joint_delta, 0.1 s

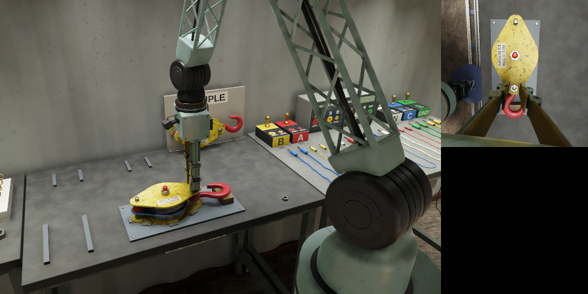R joints 73 29 130 0 20 -67, 190 -540 104, 0 0 -100, -12 -99 0, 29. Torso joints 147. Camera 520 376 694, -38 -82 -44, -91 42 1

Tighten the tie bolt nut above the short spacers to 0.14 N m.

R500500500501500289500
